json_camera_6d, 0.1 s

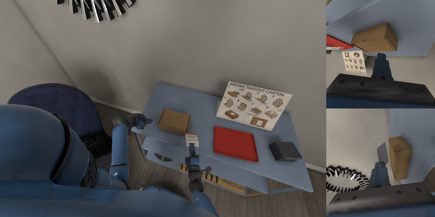R 177 229 791, 5 -77 64, -1 64 77, 0. L -88 85 849, 61 9 78, -56 -65 51, 0. Base. Head 20 52. Camera 1701, 0 -61 -79
{"right": {"position": [0.177, 0.229, 0.791], "rotation": [0.999, 0.040, -0.025, -0.007, 0.638, 0.770], "gripper": 0.000}, "left": {"position": [-0.088, 0.085, 0.849], "rotation": [-0.556, 0.753, 0.352, -0.561, -0.652, 0.510], "gripper": 0.000}, "base": [0.000, 0.000, 0.000], "head": [0.352, 0.908]}

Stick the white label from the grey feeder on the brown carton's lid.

{"right": {"position": [0.178, 0.229, 0.791], "rotation": [0.999, 0.041, -0.024, -0.007, 0.639, 0.769], "gripper": 0.000}, "left": {"position": [-0.087, 0.085, 0.849], "rotation": [-0.557, 0.753, 0.351, -0.561, -0.653, 0.509], "gripper": 0.000}, "base": [-0.002, 0.011, 0.000], "head": [0.353, 0.908]}
